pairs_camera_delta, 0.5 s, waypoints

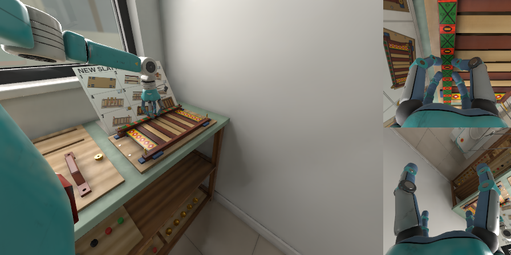R 291 -130 88, 0 85 53, -74 -35 57, 126, tips 0 -73 123, 72 0 123, 0 72 123, -72 0 123. L -186 -66 629, -1 85 53, 100 -2 5, 28, tips 0 20 121, 21 0 123, 0 -21 123, -22 0 123. Base. Head 42 32. Camera 331, 0 -85 -53

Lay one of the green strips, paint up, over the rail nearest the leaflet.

R: position x=+0 y=+0 z=+0 | L: position x=+0 y=+9 z=+5 rotation rx=+0.1 ry=+0.0 rz=+0.0 grip=-15 thumb thumb_x=+0 thumb_y=-17 thumb_z=-9 index index_x=-30 index_y=+0 index_z=-19 middle middle_x=+0 middle_y=+29 middle_z=-18 ring ring_x=+31 ring_y=+0 ring_z=-19 | base forward=+0 left=+0 turn_left=+0.0
